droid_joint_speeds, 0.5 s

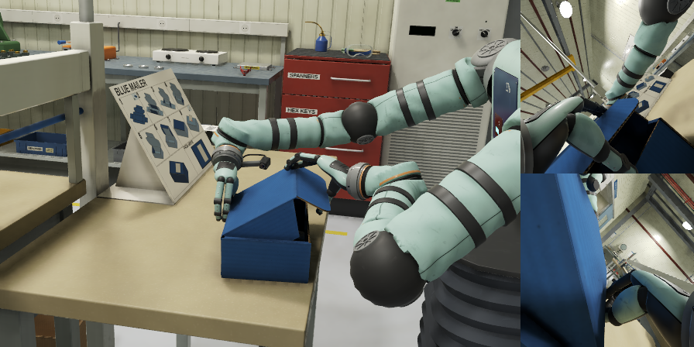R joints 66 19 -36 43 133 -86 -59, 580 1 861, -5 42 -91, -10 90 42, 7, tips 12 29 105, 17 49 105, 3 49 105. L joints 51 33 -75 127 -6 -88 105, 431 -36 924, 65 -31 -69, -62 30 -72, 81, tips 14 12 103, 18 -89 104, 4 -90 105. Torso joints 230. Base. Camera 317 976 1255, 19 -94 -29, -98 -21 4

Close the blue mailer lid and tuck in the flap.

[0.00, 0.00, 0.00, 0.00, 0.00, 0.00, 0.00, 0.91, 0.000, 0.001, -0.002, 0.000, 0.000, 0.000, 0.000, 0.000, 0.000, 0.10, 0.06, 0.02, -0.09, 0.04, 0.11, 0.05, 0.06, -0.002, -0.003, -0.001, -0.001, 0.002, 0.001, 0.000, 0.000, 0.000, 0.000, 0.000, 0.000, 0.000]
